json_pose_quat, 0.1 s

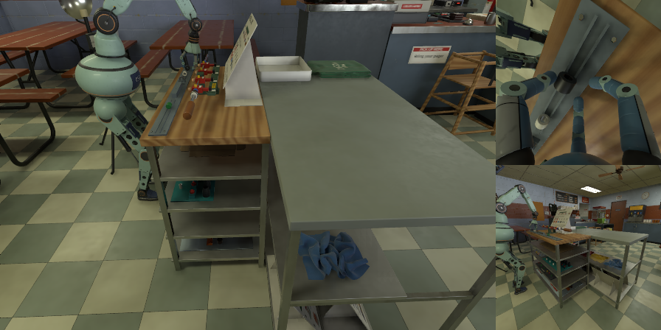R 366 159 850, -20 1 -98, 98 1 -20, 49, tips 0 -46 147, 24 14 146, -21 12 147. Base. Camera 662 -1657 1332, 3 83 -56, 100 -3 0
{"arm": {"position": [0.366, 0.159, 0.850], "rotation": [0.075, -0.700, -0.707, 0.069], "gripper": 0.049, "thumb": [0.000, -0.046, 0.147], "index": [0.024, 0.014, 0.146], "middle": [-0.021, 0.012, 0.147]}, "base": [0.000, 0.000, 0.000]}

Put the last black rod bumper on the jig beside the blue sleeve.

{"arm": {"gripper": 0.042, "index": [0.020, 0.011, 0.146], "middle": [-0.016, 0.009, 0.147]}}
